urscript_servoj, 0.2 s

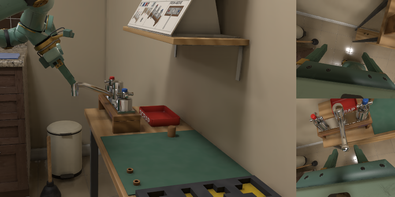R joints 134 17 -110 125 -132 89 85, 475 -36 151, 57 1 -82, 0 -100 0, 51. L joints 72 68 -48 129 113 -118 -87, 473 308 120, 34 0 -94, 0 -100 0, 110. Torso joints 228. Base. Camera 390 -1170 385, 30 92 -25, 95 -29 4
servoj([2.3326, 0.2934, -1.9180, 2.1828, -2.3065, 1.5580, 1.4773]) # right
rq_move(138) # right
servoj([1.2601, 1.1923, -0.8295, 2.2573, 1.9697, -2.0523, -1.5203]) # left
rq_move(0) # left
set_torso([0.228])
set_base([0.000, 0.000, 0.0000])

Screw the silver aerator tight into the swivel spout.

servoj([2.4329, 0.3050, -1.8760, 2.1873, -2.2488, 1.5822, 1.4307]) # right
rq_move(45) # right
servoj([1.2570, 1.1917, -0.8300, 2.2570, 1.9659, -2.0507, -1.5213]) # left
set_torso([0.229])
set_base([0.000, 0.000, 0.0005])
